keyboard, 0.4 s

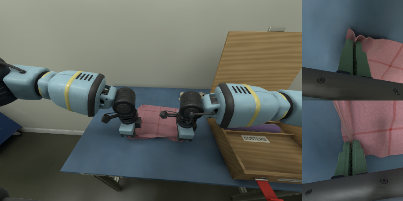R 130 436 232, 1 100 0, 7 0 100, 3. L -85 431 244, 1 100 0, 9 0 100, 3. Base. Head 5 42. Camera 453, 0 67 74, 100 0 0

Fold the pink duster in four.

R> f4 x3 L> f7 s1 z2
